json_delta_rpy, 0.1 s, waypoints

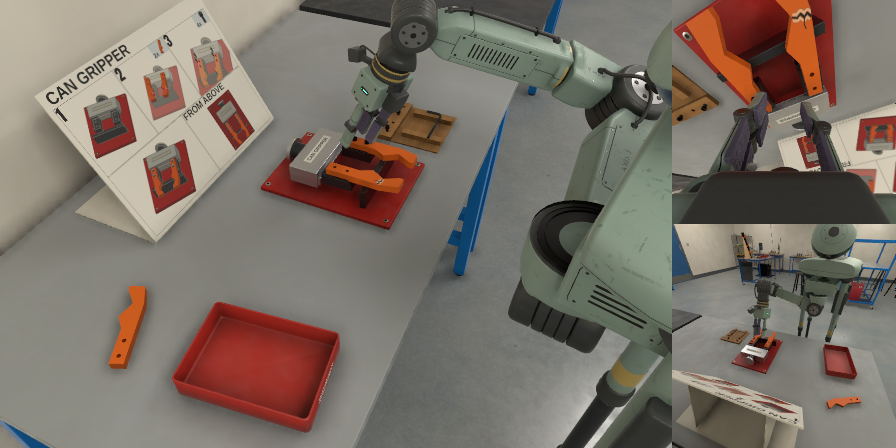R 672 -162 115, 35 7 -93, 16 98 14, 42. Base. Camera 185 507 712, 44 -55 -71, -79 -62 -2

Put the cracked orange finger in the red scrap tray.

{"arm": {"position": {"x": -5.9, "y": 39.9, "z": 0.0}, "rotation": {"roll": -6.8, "pitch": -3.7, "yaw": 18.5}, "grip": 0.38}, "base": {"forward": -0.3, "left": 0.0, "turn_left": 0.0}}
